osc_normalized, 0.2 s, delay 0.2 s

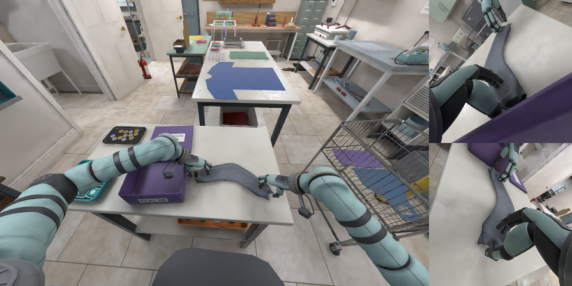R 384 -164 24, 4 6 -100, 58 81 7, 42, tips 12 12 105, 18 66 105, 3 67 105. L 432 107 24, 0 0 -100, -30 95 0, 59, tips 13 -4 105, 18 -75 106, 3 -74 106. Base. Head 6 41. Camera 124 8 543, 68 7 -73, 10 -100 -1

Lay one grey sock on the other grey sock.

[0.005, 0.008, -0.017, 0.002, 0.003, 0.000, 0.57, 0.001, 0.012, 0.000, 0.000, -0.012, 0.000, 0.000, -0.020, 0.000, 0.001, -0.010, -0.017, 0.000, 0.000, 0.000, -0.12, 0.000, -0.008, 0.000, 0.000, 0.017, 0.000, 0.000, 0.018, -0.001, 0.000, 0.000, 0.000, 0.000, 0.000]
